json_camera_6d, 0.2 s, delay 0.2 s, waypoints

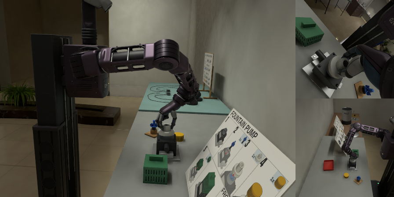R 83 124 1022, -3 97 22, -99 1 -14, 30, tips 12 19 104, 20 60 105, 6 62 105, -8 36 47, -19 35 43. Base. Camera 473, 3 -97 -23
{"arm": {"position": [0.083, 0.124, 1.022], "rotation": [0.141, 0.226, -0.964, -0.990, 0.007, -0.143], "gripper": 0.030, "thumb": [0.012, 0.019, 0.104], "index": [0.020, 0.060, 0.105], "middle": [0.006, 0.062, 0.105], "ring": [-0.008, 0.036, 0.047], "little": [-0.019, 0.035, 0.043]}, "base": [0.000, 0.000, 0.000]}

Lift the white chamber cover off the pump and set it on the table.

{"arm": {"position": [0.084, 0.109, 1.018], "rotation": [0.141, 0.225, -0.964, -0.990, 0.006, -0.143], "gripper": 0.015, "thumb": [0.013, 0.033, 0.101], "index": [0.019, 0.052, 0.104], "middle": [0.006, 0.057, 0.104], "ring": [-0.008, 0.035, 0.049], "little": [-0.018, 0.034, 0.044]}, "base": [0.001, 0.000, 0.000]}
